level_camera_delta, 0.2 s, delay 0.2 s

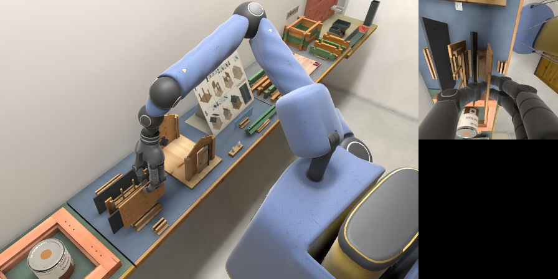R -193 887 672, -12 96 -23, 79 -5 -61, 0, tips 0 -12 176, 15 10 178, -15 10 178. Base. Camera 1066, 1 70 71, 100 -2 0

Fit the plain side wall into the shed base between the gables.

R501496502500499500500t500525487i500480490m500480490 B500500500
